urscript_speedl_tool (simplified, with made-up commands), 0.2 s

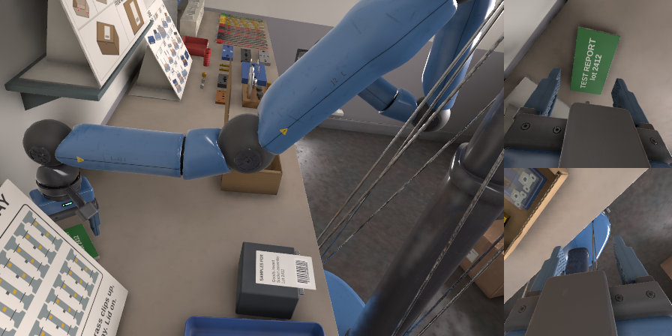R 240 501 924, 0 100 0, 53 0 85, 70. L -277 575 475, 0 100 0, 78 0 63, 76. Base. Camera 623, 9 59 80, 99 -15 0

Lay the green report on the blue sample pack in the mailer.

right: speedl(in_tool([0.000, 0.000, 0.000, 0.00, 0.00, 0.00]), a=5)
right: rq_move(65)
left: speedl(in_tool([0.000, 0.000, 0.000, 0.00, 0.00, 0.00]), a=5)
left: rq_move(49)
set_base([0.000, 0.000, 0.00])
